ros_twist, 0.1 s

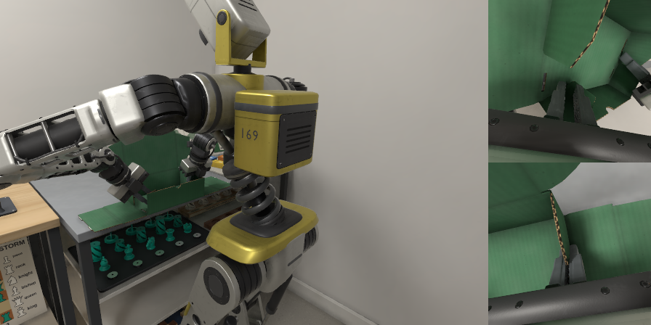R 400 -103 821, 43 0 -90, 0 -100 0, 2. L 349 92 837, 0 -64 -76, 0 -76 64, 14. Base. Camera -428 494 1217, 65 -71 -29, -73 -68 3

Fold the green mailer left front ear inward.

right_twist: {linear: {x: 0.000, y: 0.000, z: 0.000}, angular: {x: 0.00, y: 0.00, z: 0.00}}
right_gripper: {position: 0.000}
left_twist: {linear: {x: -0.050, y: -0.029, z: -0.002}, angular: {x: 0.00, y: 0.00, z: 0.00}}
left_gripper: {position: 0.014}
cmd_vel: {linear: {x: 0.000, y: 0.000}, angular: {z: 0.00}}
